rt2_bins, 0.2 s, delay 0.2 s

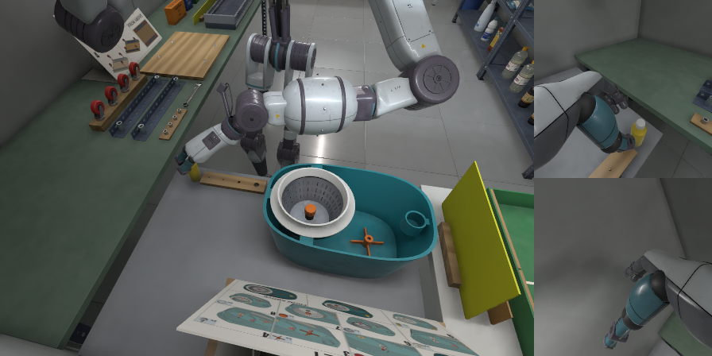R 726 -32 779, 68 60 -43, 70 -71 11, 119, tips 21 -14 152, 30 130 154, 6 130 155. L 526 -45 135, -18 -51 -84, -94 34 0, 56, tips 21 -20 153, 34 -96 155, 9 -96 154. Camera 973 385 749, -57 -26 -78, -38 92 -2

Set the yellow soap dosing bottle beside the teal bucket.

0 128 128 128 128 128 128 0 128 128 128 128 128 128 128 128 128 125 118 112 128 128 128 135 128 128 128 128 128 128 128 128 128
